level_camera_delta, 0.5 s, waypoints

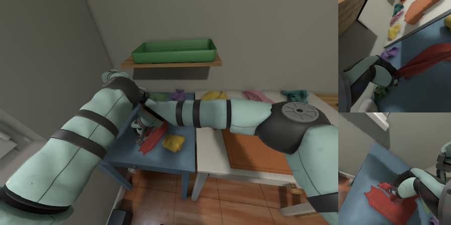R -150 400 289, -1 100 1, -82 -1 57, 0, tips 14 38 103, 19 48 105, 4 45 104. L -187 400 523, 0 100 0, -87 0 -49, 0, tips 13 -35 103, 16 -49 105, 3 -47 104. Base. Head 17 29. Camera 1259, -5 68 73, 100 8 0

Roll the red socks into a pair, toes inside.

R505506498499498499500t503525486i497482491m500492496 L568506507500524499499t504473485i500520491m500508497 B500500500
